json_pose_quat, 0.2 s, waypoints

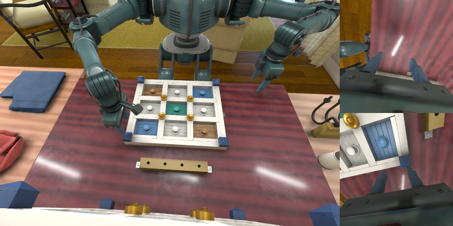R 585 -231 103, 0 0 -100, 100 -1 0, 51. L 360 300 117, 0 0 -100, 100 1 0, 70. Base. Camera 842 -32 599, -54 -5 -84, -7 100 -2
{"right": {"position": [0.585, -0.231, 0.103], "rotation": [0.002, 0.709, 0.705, 0.000], "gripper": 0.051}, "left": {"position": [0.360, 0.300, 0.117], "rotation": [0.000, -0.704, -0.710, -0.003], "gripper": 0.070}, "base": [0.000, 0.000, 0.000]}

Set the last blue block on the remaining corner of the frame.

{"right": {"position": [0.535, -0.245, 0.130], "rotation": [0.002, 0.708, 0.706, 0.000], "gripper": 0.070}}
